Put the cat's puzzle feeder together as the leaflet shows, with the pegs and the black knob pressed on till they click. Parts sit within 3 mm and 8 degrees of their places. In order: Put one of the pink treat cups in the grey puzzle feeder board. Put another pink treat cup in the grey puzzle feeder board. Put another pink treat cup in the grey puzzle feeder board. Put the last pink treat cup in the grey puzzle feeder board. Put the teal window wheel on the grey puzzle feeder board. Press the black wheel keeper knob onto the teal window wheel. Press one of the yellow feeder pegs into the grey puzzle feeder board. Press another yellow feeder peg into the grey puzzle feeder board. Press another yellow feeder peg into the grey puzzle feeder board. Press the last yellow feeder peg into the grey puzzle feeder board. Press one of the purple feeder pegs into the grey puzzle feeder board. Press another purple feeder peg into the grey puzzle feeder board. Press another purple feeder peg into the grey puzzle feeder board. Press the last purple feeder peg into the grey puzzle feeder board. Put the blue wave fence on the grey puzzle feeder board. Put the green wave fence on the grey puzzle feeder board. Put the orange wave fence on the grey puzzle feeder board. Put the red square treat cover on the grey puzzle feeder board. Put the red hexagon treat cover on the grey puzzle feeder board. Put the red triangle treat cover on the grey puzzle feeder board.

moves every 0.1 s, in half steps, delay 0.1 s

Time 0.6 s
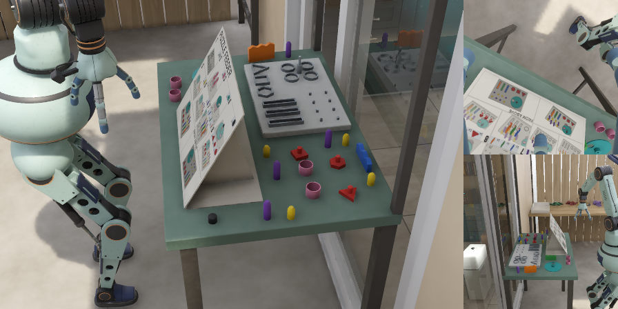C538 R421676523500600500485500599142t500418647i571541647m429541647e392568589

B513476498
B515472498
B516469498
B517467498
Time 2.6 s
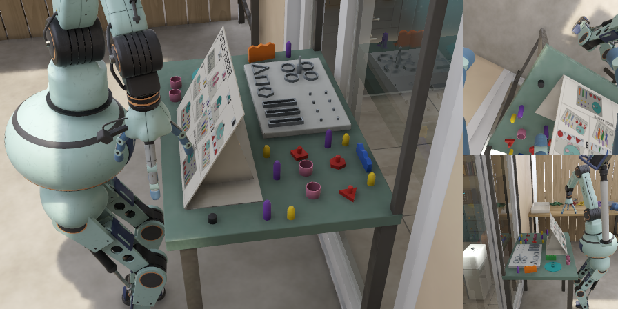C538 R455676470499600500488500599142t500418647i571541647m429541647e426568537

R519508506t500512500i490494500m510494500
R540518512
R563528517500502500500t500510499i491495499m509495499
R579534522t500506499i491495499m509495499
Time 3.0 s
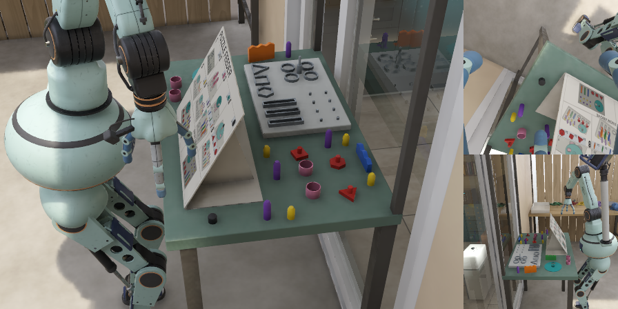C538 R459678472499600500488500599128t500428647i562536647m438536647e428569537

R587538525500502500500t500506500i490495500m510495500
R591538526t500506500i490494500m510494500
R590538528499502498500t500506500i489494500m511494500
R591540530t500507500i490494500m510494500
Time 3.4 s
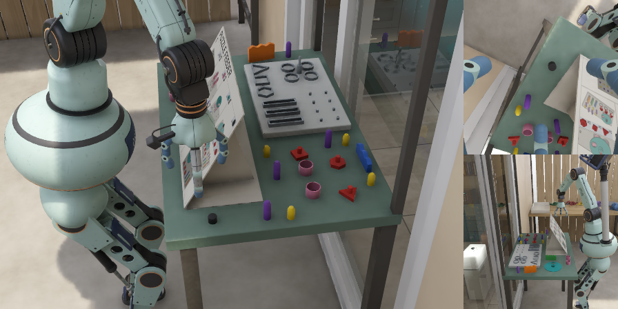C538 R477686476498600500490500599106t500436647i551530647m449530647e438573534

R593540530501502497500t500508500i490494500m510494500
R593540530501504497500t500509500i490494500m510494500
R589538531t500509500i490494500m510494500
R590538535499502498500t500509500i490494500m510494500
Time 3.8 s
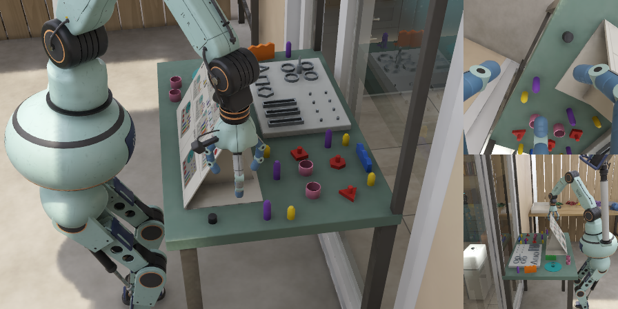C538 R498695483499600500492500600080t500446647i539523647m461523647e449581531

R588538540499502498500t500511500i496497500m504497500
R584538543499502498500t500512500i495497500m505497500
R582538548499502498500t500512500
R580536555501502497500t500502500i495497499m505497499
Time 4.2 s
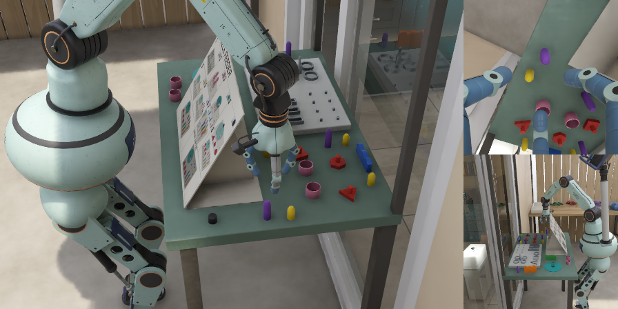C538 R517703491499600500493500600059t500459647i531517647m469517647e461590532

R576536561501502497500t500510497i484491494m516491494
R569536561499504498500t500504499i496498499m504498499
R558536552t500511498i491495497m509495497
R544534542t500499502i508505503m492505503
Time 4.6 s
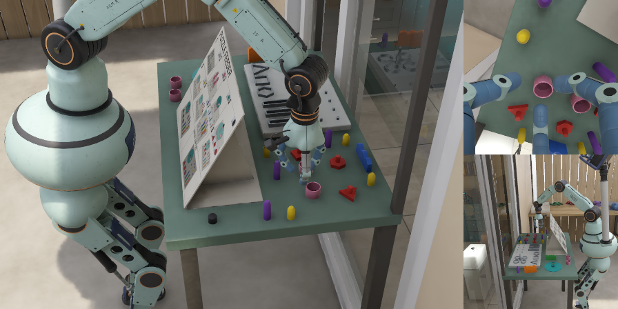C538 R534711503499600499495500600035t500469645i520511644m480511644e472599536

R529532528
R513526514
R504516505
R501506502t500499500
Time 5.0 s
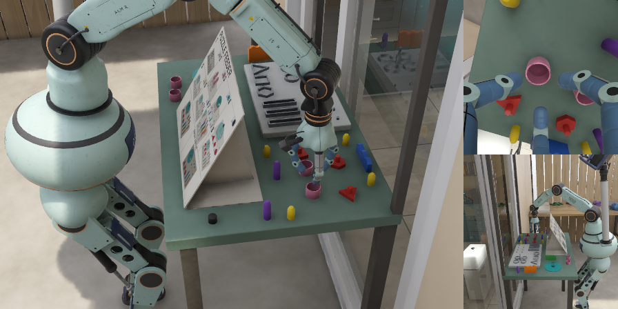C538 R541718510499600499496501600046t500469647i527515646m473515646e477606538

hold
hold
R501512496
R500524494
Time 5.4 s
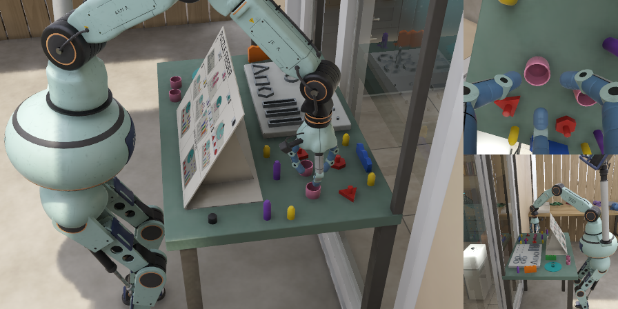C538 R542719510500600499496501600048t500468647i528516646m472516647e477606538

R500530494
R500530494
R499528496
R500524500t500505500i496498500m504498500
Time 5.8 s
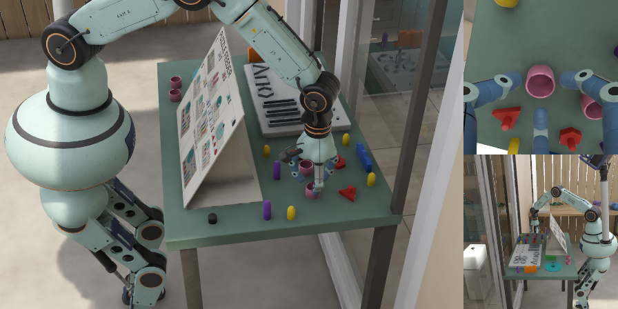C538 R542726509500600500496500600048t500468647i528516646m472516647e479610537

R500520500
R500514500t500505500i496498500m504497500
Rt500505500i496497500m504497500
R500502500t500505500i496497500m504498500
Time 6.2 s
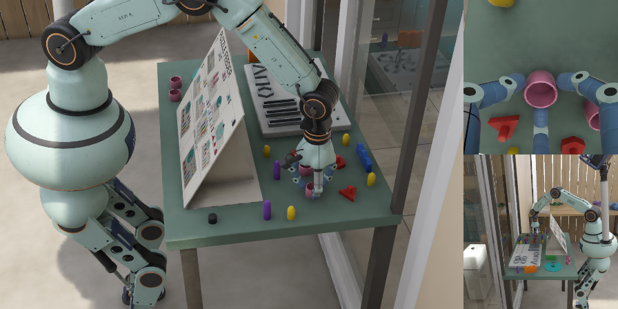C538 R541730509500600499496501600038t500474647i524514647m476514647e480612536

Rt500505500i496497500m504498500
Rt500501500i498499500m504498500
Rt500505498i494497498m506497498
Rt500510495i488493494m512493494
R501498502i488493494
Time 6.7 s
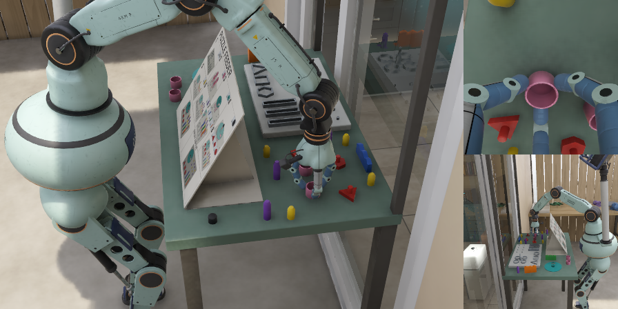C538 R542730509500600499496501600032t500477647i521512647m479512647e481613536

R500480506500502500500
R502460518500504500500t500508497
R505448547500512500500
R509448575500520500500
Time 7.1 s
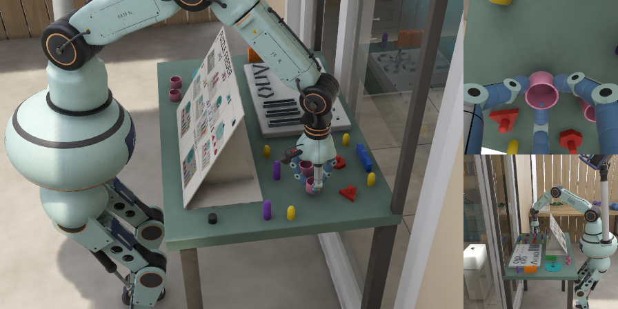C538 R542725511500600499497501600030t500478646i521512646m480512646e479609538

R510456592500524500500t500509497i488494495m511493495
R510466602503526501500t500511496i486493494m513492494
R510476602503526501500t500512495i485492493m514491493
R510482604500526500500t500513494i484491492m515491492
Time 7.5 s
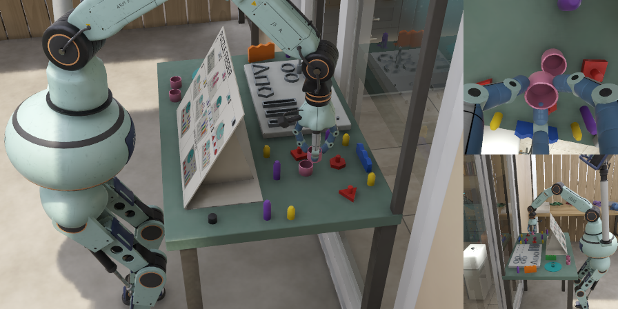C538 R544716530500600499515501599030t500478646i520512646m480511646e477602549

R511488606500526500500
R512492608503526501500t500512495
R510496609503528501500
R509498607502528499500
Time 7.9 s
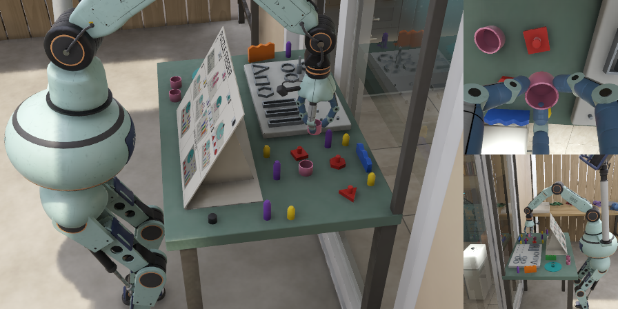C538 R547713553500600499534501594030t500478646i520512646m480512646e477600560

R509498607502526499500
R509498607500526500500
R510498609500526500500
R512498608502526499500
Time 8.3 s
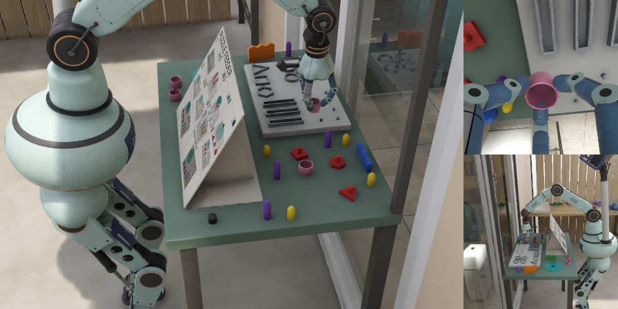C538 R549712577500600499553501585030t500478646i520512646m480512646e478601571

R512498608503528501500
R511498606503528501500
R509502607502526499500
R509504607500526500500
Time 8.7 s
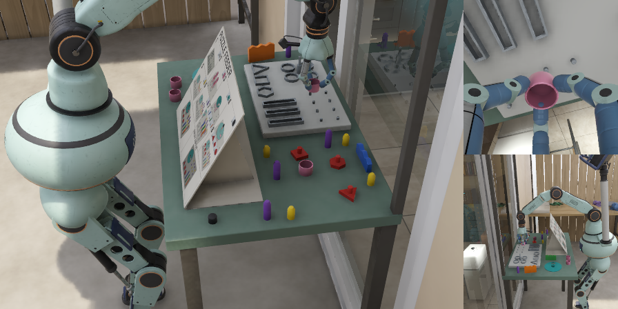C538 R552712601499600499570501571030t500478646i520512646m480512646e479606583

R509508607500528500500
R508512605502526499500
R508516592502522499500
R507520576502520499500
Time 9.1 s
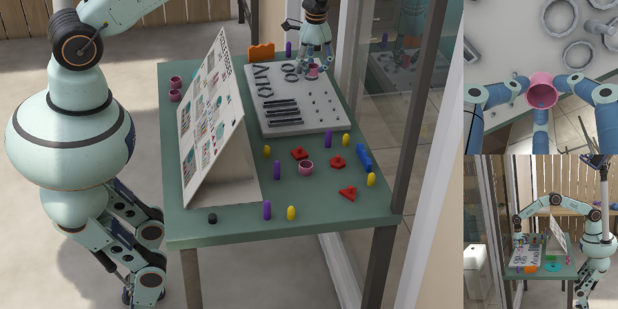C538 R554713624499600499583501556030t500478646i520512646m480512646e481617595

R505522551502514499500
R501522529502508499500
R500514513
hold
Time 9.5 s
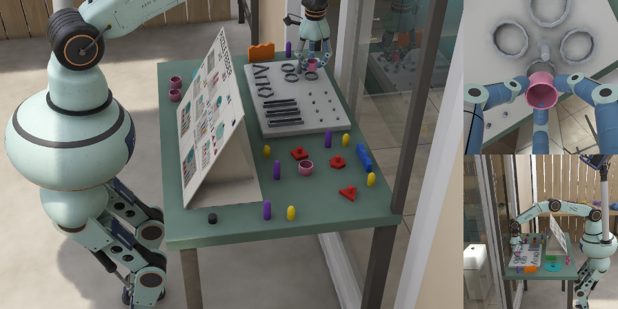C538 R555718637499600500589501546030t500478646i520512646m480512646e482626601

hold
hold
R499510496499500498500
R497518492
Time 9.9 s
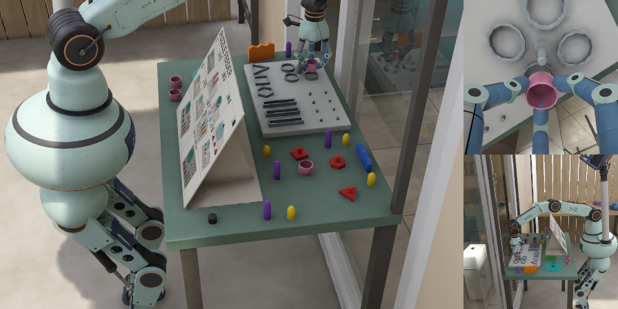C538 R555719637500600500589500546030t500478646i520512646m480512646e482627601

R498514494
R501508497
R500510500
R500514500
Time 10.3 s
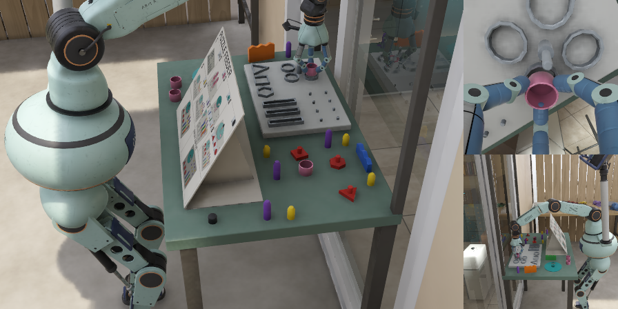C538 R555722636500600500589500546030t500478646i520512646m480512646e482627601

R500516500
R500514500
R500508500
hold
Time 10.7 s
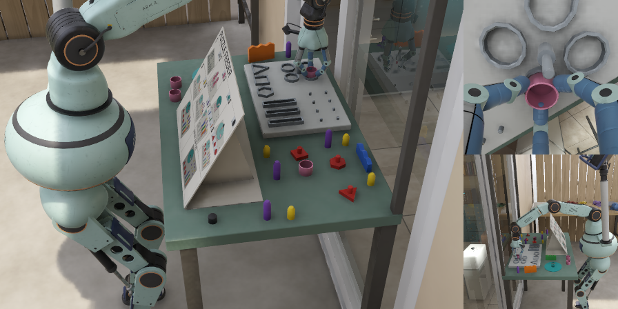C538 R555725636500600500589500546029t500478646i520512646m480511646e483629602

hold
Rt500506498i492495497m508495497
Rt500499500i499500500m501500500
Rt500498500i502501500m498501500
Rt500496500i503502500m497502500
Rt500493500i505503500m495503500
Ri505503500m495503500
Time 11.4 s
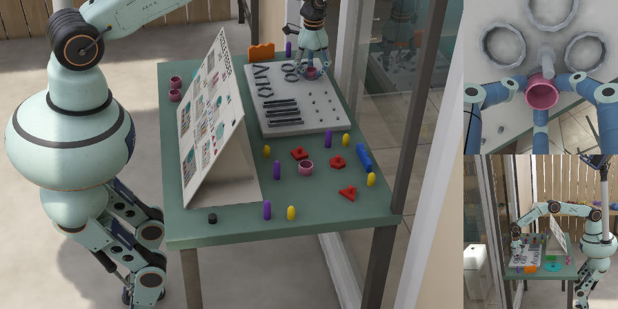C538 R555725636500600500589500546036t500475646i523513646m477513646e483629602

Ri503502500m497502500
hold
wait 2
R499482498t500498500i501501500m499501500
R499464490
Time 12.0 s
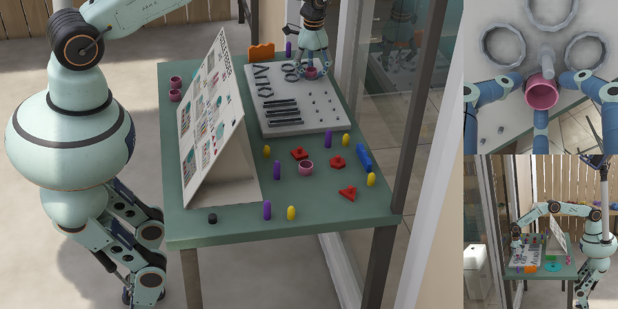C538 R555725636500600500589500546045t500470646i527515646m474515646e483629602

R496458463t500499500m499500500
R493462437
R490468417
R488476405498500501500
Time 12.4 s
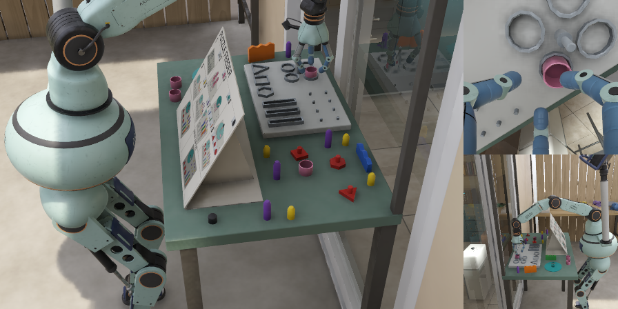C538 R554717629501600500589500546048t500468646i528516647m473516646e481619597

R487484401
R487488399
R487492399
R487496399
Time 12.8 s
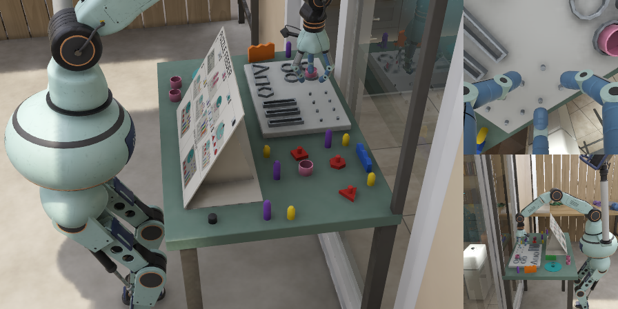C538 R551713607501600499589500546048t500468646i528516647m473516646e479607586

R487500399
R488500396
R488500398
R487502401
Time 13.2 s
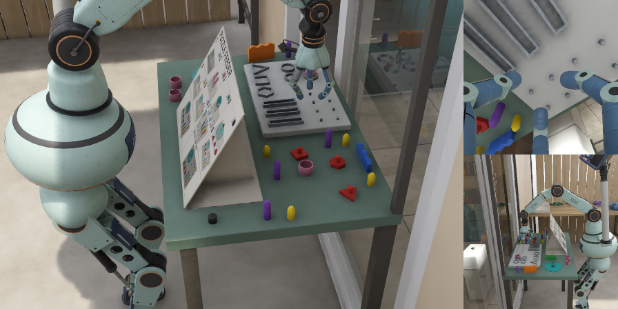C538 R548712584500600500589500546048t500468646i528516647m473516646e477601575

R487502399
R487504399
R488506398
R488510398
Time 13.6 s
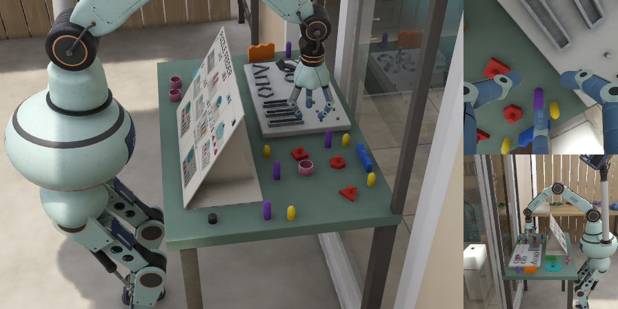C538 R544713562500600500589500546048t500468646i528516647m473516646e476598564

R487518401
R487524405
R489526419
R493528435
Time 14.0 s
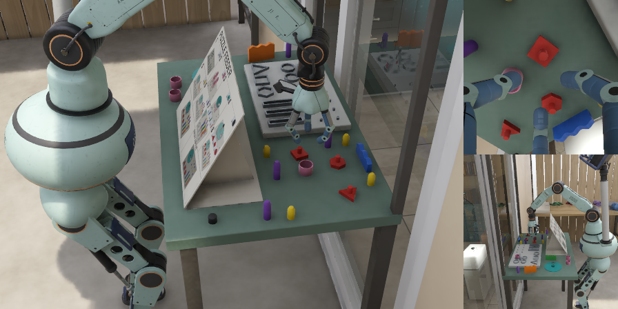C538 R541716540500600500589500546048t500468646i528516647m473516646e476599553

R496528457
R497526478
R499514492
R499504498
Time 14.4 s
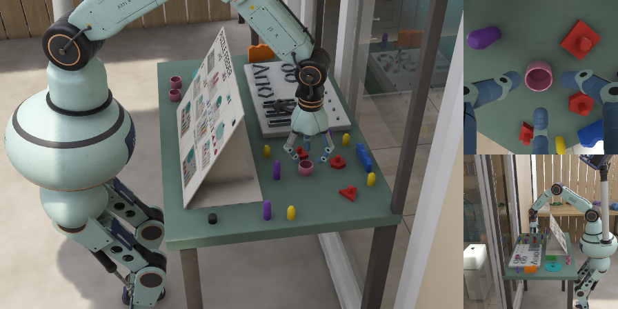C538 R540722530500600500589500546048t500468646i528516647m473516646e478603548

hold
hold
R498512501
R497524503
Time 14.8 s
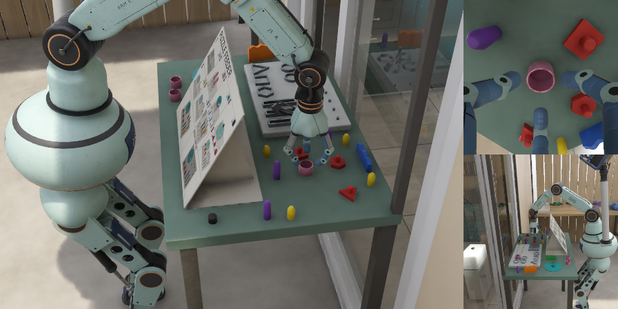C538 R540723530500600499589500546048t500468646i528516647m473516646e478603548

R497526503
R500520500t500505500i496497500m504498500
R500516500
R500514500t500505500i496497500m504498500
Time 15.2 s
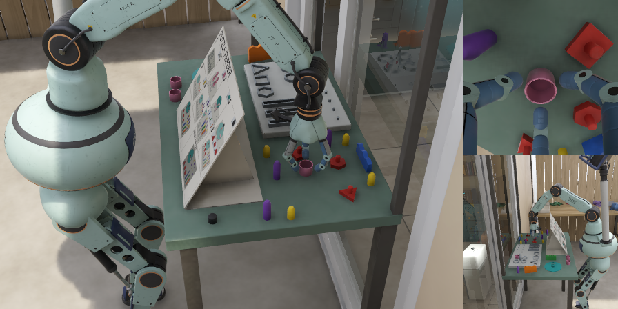C538 R539728530500600499589500546043t500471646i526515647m474515646e480606548

Rt500505500i496498500m504498500
R500502500t500505500i496498500m504498500
Rt500505500i496498500m504498500
Rt500501500i499500500m500499500
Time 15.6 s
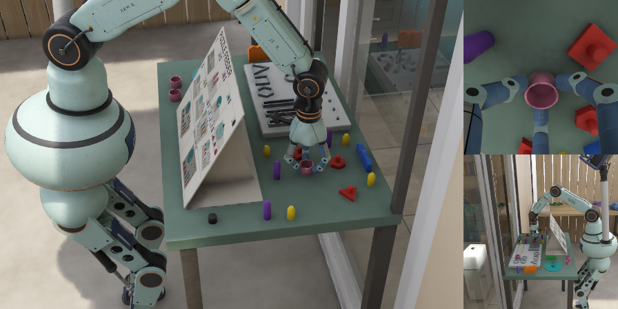C538 R539730530500600499589500546033t500477647i522513647m479513647e480607547

Rt500504498i493496497m506496497
Rt500509496i487492494m513492494
R500496500t500513495i483490492m517490492
R502478506i484491492m516491492
R503460516t500512495
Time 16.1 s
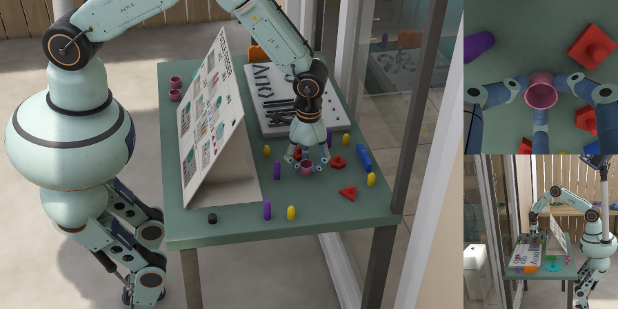C538 R539730530500600499589500546030t500478646i520511646m480512646e480607547

R507450544
R509448571m515491493
R508460592
R503476602
